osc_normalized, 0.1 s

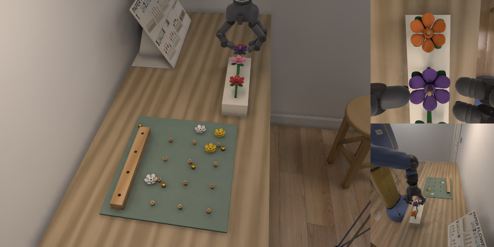R 666 -420 171, -3 -4 -100, -99 -14 3, 48, tips 0 -36 158, 15 34 160, -15 35 160. Base. Camera 427 575 817, 31 -63 -71, -92 -38 -6

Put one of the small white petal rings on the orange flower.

[0.001, 0.090, 0.041, 0.002, 0.000, 0.028, 0.36, 0.000, 0.000, 0.000, 0.000, 0.000, 0.000, 0.000, 0.000, 0.000, 0.000, 0.000, 0.000]
